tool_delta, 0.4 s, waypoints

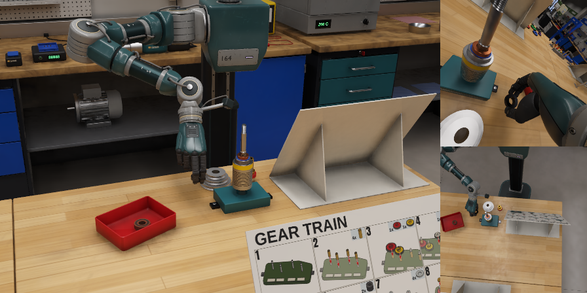R -50 646 1249, 0 100 -1, 10 -1 -100, 29, tips 15 24 124, 24 67 125, 7 68 125, -10 41 57, -21 41 51. Base. Camera 1583, 1 41 91, 100 -1 0

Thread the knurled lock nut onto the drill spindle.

R511502447501499431485t501517496i499492498m499491497r500501500l500500500 B500500500
